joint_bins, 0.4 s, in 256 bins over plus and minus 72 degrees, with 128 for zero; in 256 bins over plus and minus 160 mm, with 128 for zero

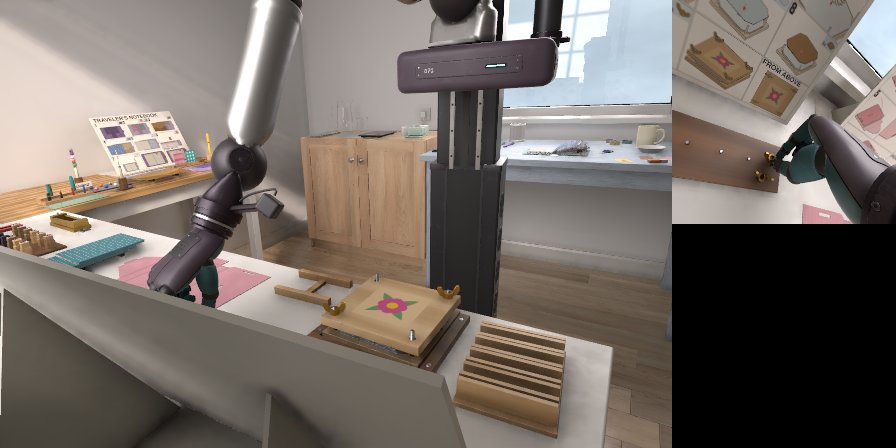R joints 30 82 12 72 17 -10 -33, 643 -211 30, -1 0 -100, 96 -29 -1, 0, tips 15 37 125, 17 52 125, 7 44 74, -10 40 66, -22 40 59. Torso joints 859. Base. Camera 974 199 331, -83 -46 -31, -46 88 -6

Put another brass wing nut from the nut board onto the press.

128 118 139 152 120 119 120 0 128 128 128 128 128 129 128 128 125 128 128 125 128 128 125 129 128 128 128
